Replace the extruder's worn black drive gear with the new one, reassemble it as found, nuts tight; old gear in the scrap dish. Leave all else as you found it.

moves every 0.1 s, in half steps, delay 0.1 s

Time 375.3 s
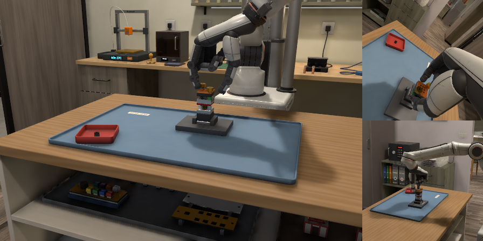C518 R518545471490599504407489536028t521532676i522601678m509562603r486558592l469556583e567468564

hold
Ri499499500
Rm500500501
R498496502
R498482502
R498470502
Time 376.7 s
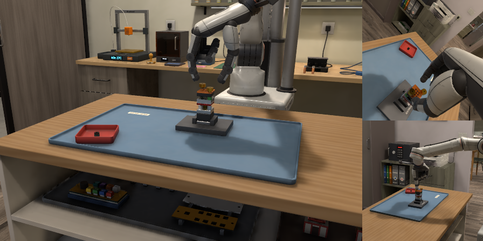C518 R517539473491600503400491502027t521533676i521600678m509562605r486557593l470556584e568460577

R495498511500464496500
R497496510500466496500
R497496512500466498500
R495496513498464498500
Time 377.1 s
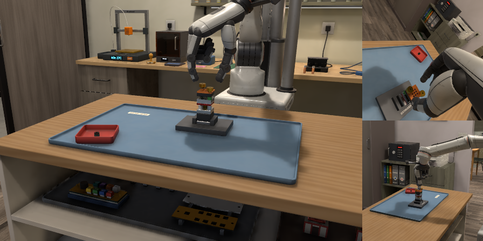C518 R517539475493600502404494474027t521533676i521600678m509562605r486557593l470556584e568456587

R495498513498464498500
R495498513500466496500
R497498510500466496500
R495498511500466496500
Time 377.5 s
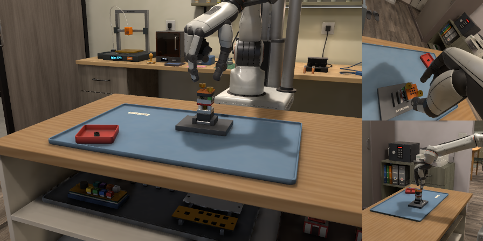C518 R516539477495600500414496449027t521533676i521600678m509562605r486557593l470556584e568453596

R495498513500466498500
R497498512500466498500
R497498510500466496500
R495498509500466496500
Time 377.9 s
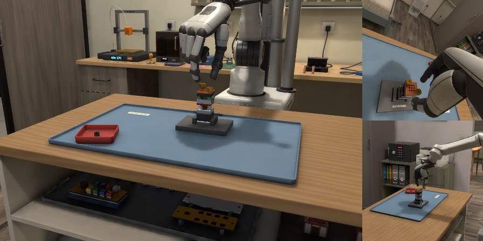C518 R516539479496600500431497428027t521533676i521600678m509562605r486557593l470556584e568452602

R495498511500466496500
R495498511500466496500
R495498511500466496500
R495500511500466496500
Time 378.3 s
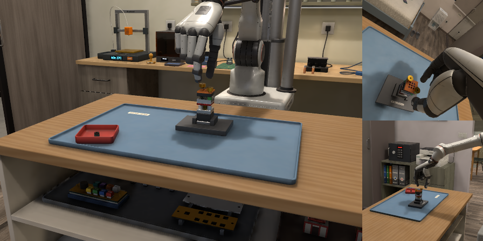C518 R515539481498600500452499412027t521533676i521600678m509562605r486557593l470556584e567451605

R497502508500468498500
R499506506500476498500
R499516506500486498500
R498524504500496498500
